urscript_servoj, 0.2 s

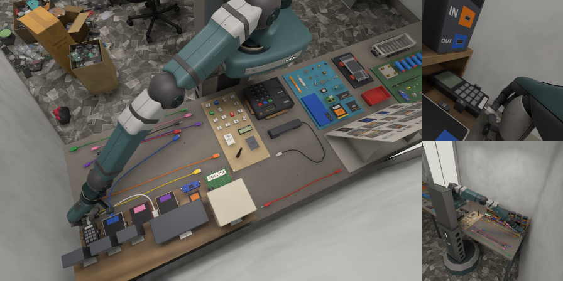R joints 72 99 30 4 20, 329 -734 823, 25 -12 -96, 5 -99 14, 0, tips 17 37 106, 19 55 108, 6 45 62. Torso joints 801. Base. Camera 520 -355 1690, -33 18 -93, 40 92 3
servoj([1.2513, 1.7209, 0.5266, 0.0778, 0.3416])
rq_move(255)
set_thumb([0.017, 0.037, 0.106])
set_index([0.019, 0.055, 0.108])
set_middle([0.006, 0.045, 0.062])
set_torso([0.801])
set_base([0.000, 0.000, 0.0000])

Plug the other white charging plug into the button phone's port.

servoj([1.2490, 1.7115, 0.5382, 0.0736, 0.3404])
set_thumb([0.019, 0.049, 0.100])
set_index([0.022, 0.043, 0.101])
set_base([0.000, 0.000, -0.0006])
